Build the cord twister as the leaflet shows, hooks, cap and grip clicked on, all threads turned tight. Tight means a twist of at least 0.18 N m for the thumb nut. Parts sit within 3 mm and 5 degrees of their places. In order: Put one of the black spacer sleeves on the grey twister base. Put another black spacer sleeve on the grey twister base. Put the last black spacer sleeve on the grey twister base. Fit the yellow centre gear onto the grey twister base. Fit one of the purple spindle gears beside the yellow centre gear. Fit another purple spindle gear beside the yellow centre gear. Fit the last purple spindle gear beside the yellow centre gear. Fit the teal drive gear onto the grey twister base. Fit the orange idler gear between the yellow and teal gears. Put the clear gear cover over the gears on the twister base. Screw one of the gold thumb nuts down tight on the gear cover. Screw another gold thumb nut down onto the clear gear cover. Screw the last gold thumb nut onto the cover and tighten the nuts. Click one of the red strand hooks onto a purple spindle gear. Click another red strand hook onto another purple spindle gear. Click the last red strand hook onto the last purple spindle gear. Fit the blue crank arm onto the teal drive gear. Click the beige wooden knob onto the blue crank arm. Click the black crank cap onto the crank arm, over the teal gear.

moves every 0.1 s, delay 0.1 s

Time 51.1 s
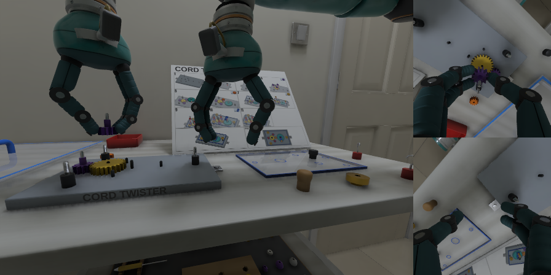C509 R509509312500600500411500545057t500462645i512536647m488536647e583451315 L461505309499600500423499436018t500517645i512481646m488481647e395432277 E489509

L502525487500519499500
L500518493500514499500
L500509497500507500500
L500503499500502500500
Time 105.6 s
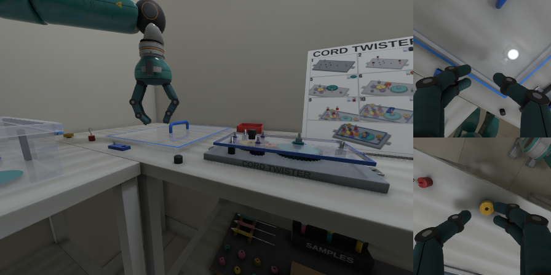C512 R596516259500600500400500502033t500474645i512525647m488525646e629450192 L466508351500600500600500509033t500526645i512475647m488476647e398453320 E528512

hold
hold
R499499500
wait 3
R497509500
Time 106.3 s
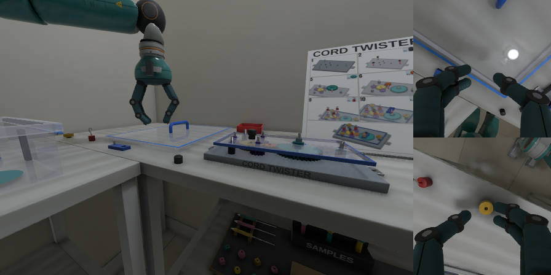C512 R596516259500600500400500502033t500474645i512525647m488525646e629450192 L466508351500600500600500509033t500526645i512475647m488476646e398453320 E528512

R495516501
R496517500
R499512500
R500507500
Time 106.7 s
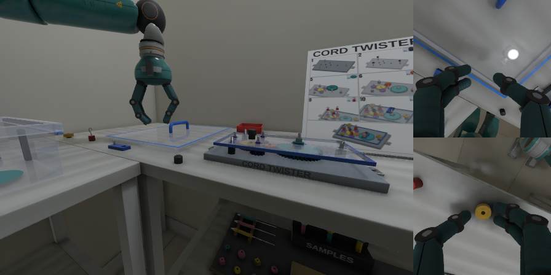C512 R594521259500600500400500502033t500474645i512525647m488525646e630452194 L466508351500600500600500509033t500526645i512475647m488476646e398453320 E528512

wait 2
R501501500t500503500i500496500m500497500
R501500500t500504500i500495500m500496500
Rt500504500
Rt500504500i500495500m500496500
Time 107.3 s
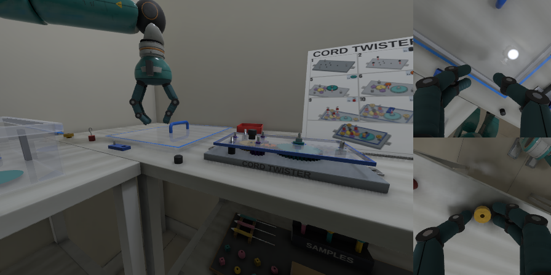C512 R594522259500600500400500502028t500477645i512522647m488522646e630452194 L466508351500600500600500509033t500526645i512475647m488476646e398453320 E528512

Rt500504500i500495500m500496500
Rt500504500i500495500m500496500
Rt500504500i500495500m500496500
Rt500499500i500498500m500496500
